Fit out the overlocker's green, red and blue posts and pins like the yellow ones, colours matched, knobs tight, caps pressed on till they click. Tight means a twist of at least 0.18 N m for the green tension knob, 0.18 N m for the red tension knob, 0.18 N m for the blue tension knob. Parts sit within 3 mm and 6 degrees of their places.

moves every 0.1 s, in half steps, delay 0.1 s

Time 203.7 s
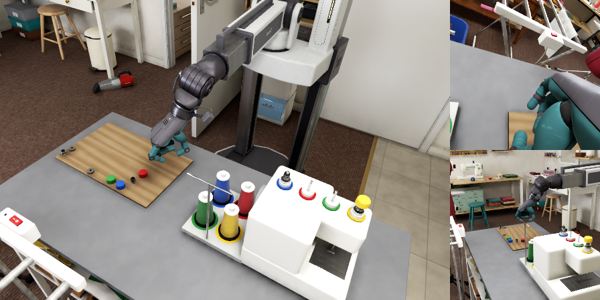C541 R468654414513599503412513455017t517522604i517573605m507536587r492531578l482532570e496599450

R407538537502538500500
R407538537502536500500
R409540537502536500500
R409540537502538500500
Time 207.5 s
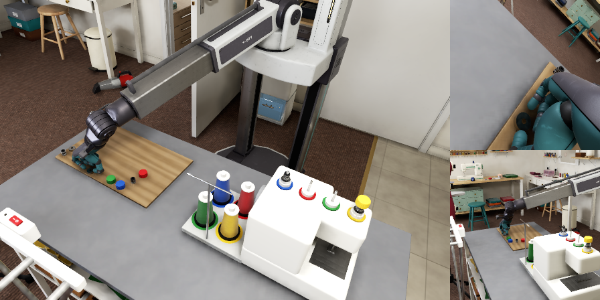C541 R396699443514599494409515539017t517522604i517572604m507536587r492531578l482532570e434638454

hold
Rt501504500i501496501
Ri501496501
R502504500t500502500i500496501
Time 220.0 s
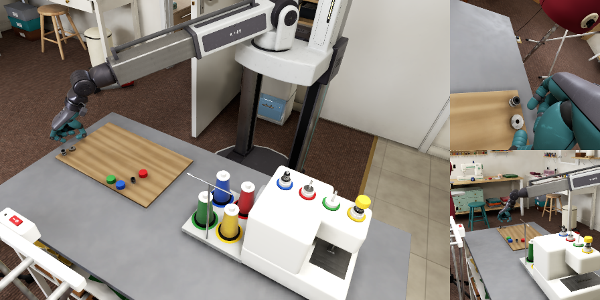C541 R373690469515599504405516472017t517523604i517573605m506536587r491531578l482532570e412630489

hold
hold
hold
R500500500
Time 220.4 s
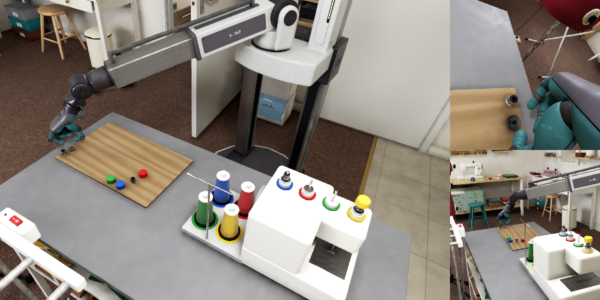C541 R371693471515599504405515472017t517523604i517573605m506536587r491531578l482532570e410632490

hold
R502502500
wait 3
R500510498
R499520496
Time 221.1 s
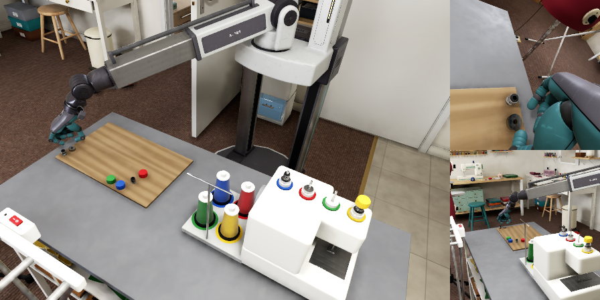C541 R371693471515599504405515472017t517523604i517573605m506536587r491531578l482532570e410633490

R499524496
R498522498
R498520498
R500518498
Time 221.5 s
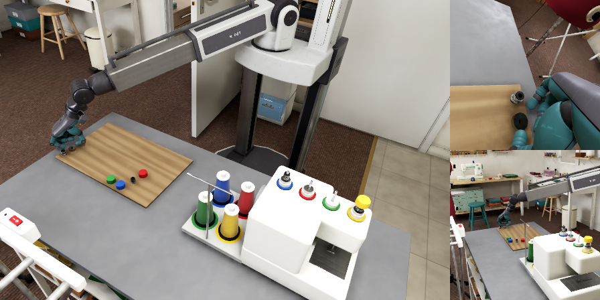C541 R371698470515599504405515472017t517523604i517573605m506536587r491531578l482532570e410638490

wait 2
Ri500500501
R500504500
Rt500501500i500499501
Rt500505500i500496501
R502504500
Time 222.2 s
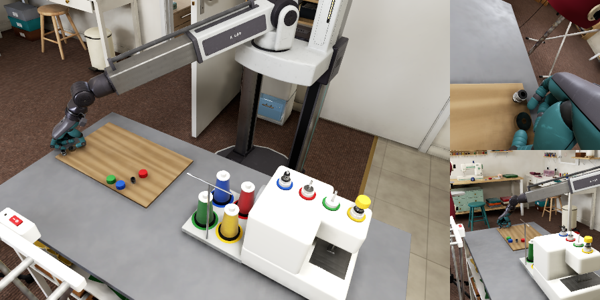C541 R370699470514599504405515472016t517523604i517572605m506536587r491531578l482532570e410638489

Ri500496500
Rt501502500i501495500
Rt501502500
Rt500502500i500496500
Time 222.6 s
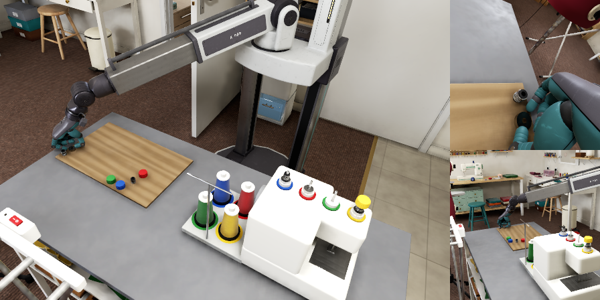C541 R371699470515599504405515472009t517528604i518567605m506536587r491531578l482532570e410639490

Rt500503500i501496500
Rt500503500i501496500
Rt500500499i500499499
Rt500502498i500497498m500499497r500499496l501499498
Rm500498496l501499496
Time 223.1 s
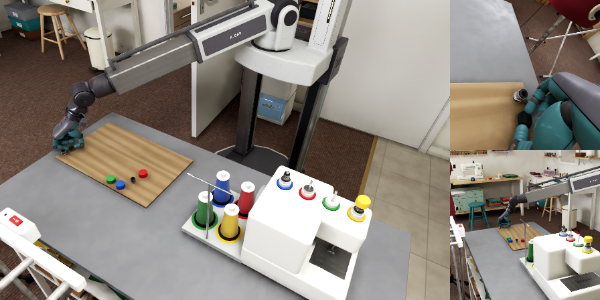C541 R371700470515599504405515472006t518529604i518563605m506536587r491531578l482532570e410639489

Rt500504499i500496499m500498496r500499496l502499496
R500494500t500503499m500498496r500499496l502499496
R500488500m500498496r500499496l501499496
R500484498m500499496r500499496
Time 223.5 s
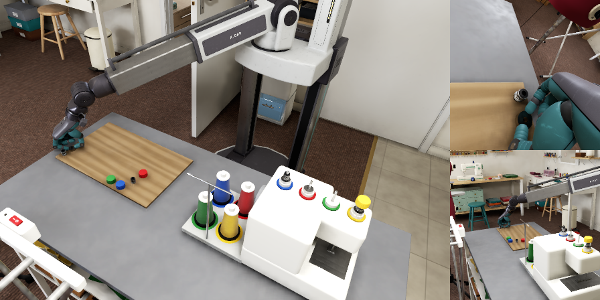C541 R371699470515599504405515472003t518530604i518563605m506534582r492530574l483531565e410638490

R500480498m500499496r500499496l501500497
R500476498m500499496r500499496
R498474500
R498484500m500500497r500500497l500501499
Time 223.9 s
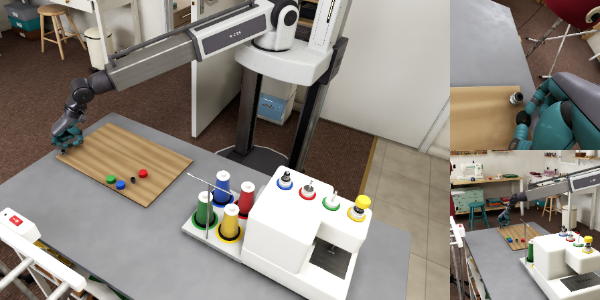C541 R371695470515599504405515472002t518531605i518563605m506532577r492529570l484530561e410634490

hold
hold
R526488499502496500500i501496498r500500497
R552474497502490500500t500503497m500500499l501500500
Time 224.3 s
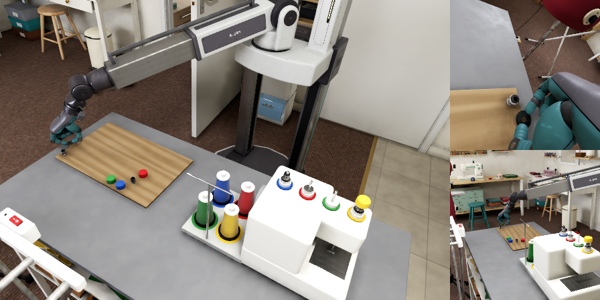C541 R370693470515599504405515472002t518531605i518563605m507533574r492529568l483531560e410633490

R577464490500484498500m500500498r500500497l501500499
R590460480500482498500r500500497
R594458471502480498500
R595458463502480498500
